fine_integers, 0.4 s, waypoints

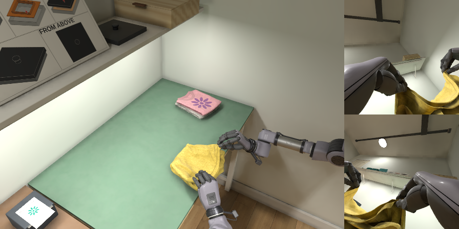R 585 -97 82, 76 63 -18, 14 11 98, 0, tips 14 39 125, 21 51 126, 5 51 127, -11 47 121, -28 49 109. L 583 95 80, 75 -64 -17, -13 11 -99, 0, tips 14 -42 125, 21 -49 125, 5 -52 127, -11 -47 122, -28 -48 110. Base. Camera 326 779 938, 40 -68 -61, -86 -51 1
58541,-9661,8201,8872,18679,15617,0,1450,3942,12509,2069,5060,12571,500,5052,12696,-1074,4682,12128,-2840,4871,10949,58307,9547,8036,-8610,18736,-15734,0,1371,-4233,12519,2055,-4894,12516,500,-5164,12681,-1077,-4722,12157,-2835,-4848,10967,0,0,0

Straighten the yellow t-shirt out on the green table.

59091,-9691,9280,8950,19194,15224,0,1871,7215,10947,1874,3217,11787,500,3843,11993,-1025,4668,12118,-2844,4864,10949,58843,9672,9173,-8776,19339,-15305,0,1949,-7599,10879,1960,-3252,11730,500,-3963,12019,-1126,-4766,12153,-2859,-4837,10967,-7,0,0
